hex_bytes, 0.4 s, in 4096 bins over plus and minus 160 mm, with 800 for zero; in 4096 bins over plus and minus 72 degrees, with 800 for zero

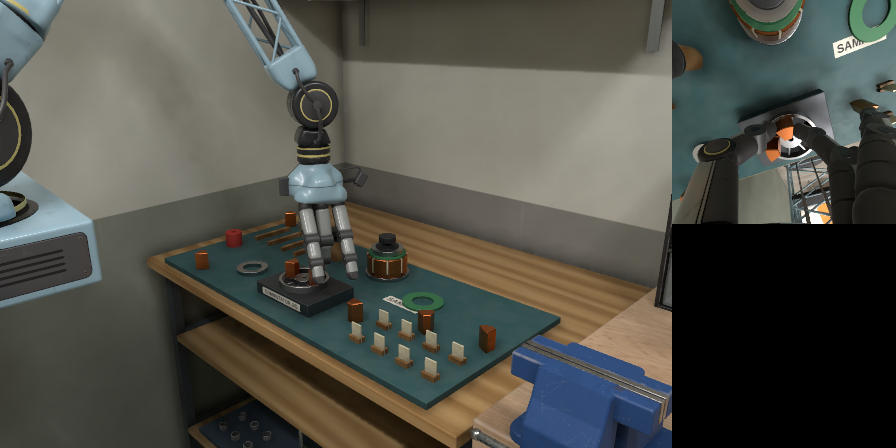R -45 415 1050, 0 100 -6, 33 -6 -94, 19, tips 0 -22 176, 30 106 172, 0 20 178, -30 106 172. Camera 497, -1 32 95, 100 3 0

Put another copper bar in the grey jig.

8037FF82E800800800F8D8007BC81A80080080080085F82F800800800
